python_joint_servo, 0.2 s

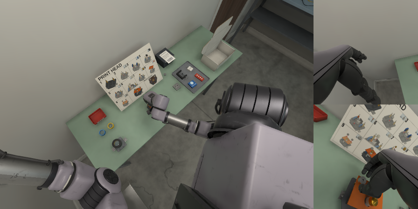R joints -18 5 105 -15 -55 36, 366 -344 939, -1 0 -100, 89 -46 -1, 26, tips 14 26 124, 22 67 125, 5 66 124, -12 42 57, -28 39 51. L joints 49 -22 96 -23 -107 -2, 606 140 1349, 0 0 -100, -100 0 0, 96, tips 15 12 123, 26 -105 124, 5 -106 125, -16 -106 122, -40 -102 103. Torso joints 756. Base. Head -66 68. Camera 183 -52 1764, 15 -34 -93, -92 -40 0
right.servo_j([-0.322, 0.094, 1.828, -0.270, -0.964, 0.620])
right.gripper.move(0.026)
right.move_thumb(0.014, 0.026, 0.124)
right.move_index(0.022, 0.067, 0.125)
right.move_middle(0.005, 0.066, 0.124)
right.move_ring(-0.012, 0.042, 0.057)
right.move_little(-0.028, 0.039, 0.051)
left.servo_j([0.853, -0.387, 1.669, -0.396, -1.869, -0.038])
left.gripper.move(0.096)
left.move_thumb(0.015, 0.012, 0.123)
left.move_index(0.026, -0.105, 0.124)
left.move_middle(0.005, -0.106, 0.125)
left.move_ring(-0.016, -0.106, 0.122)
left.move_little(-0.040, -0.102, 0.103)
torso.move(0.756)
base.move(0.000, 0.000, 0.000)
head.move(-1.158, 1.185)

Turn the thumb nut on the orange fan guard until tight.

right.servo_j([-0.364, 0.259, 1.890, 0.161, -0.878, 0.132])
right.move_middle(0.005, 0.068, 0.125)
right.move_ring(-0.012, 0.041, 0.061)
right.move_little(-0.028, 0.038, 0.056)
